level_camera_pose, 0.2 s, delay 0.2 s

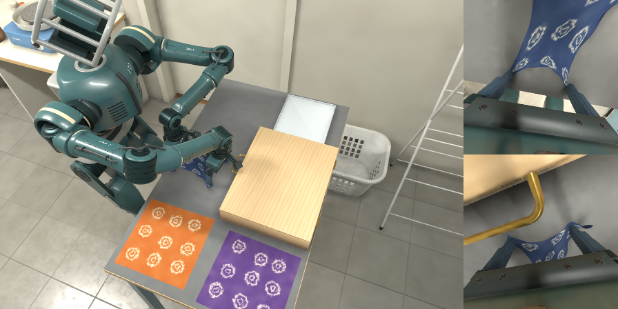R -104 1077 754, -14 99 7, -48 0 -88, 110. L -251 1078 829, 1 100 0, -37 0 -93, 109. Base. Camera 1091, -4 79 61, 100 5 0
R474769439486599507452500412110 L437770457501600500463500407109 B500500500

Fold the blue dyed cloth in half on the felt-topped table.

R475771439487599507453500412110 L435772457499600501465501406110
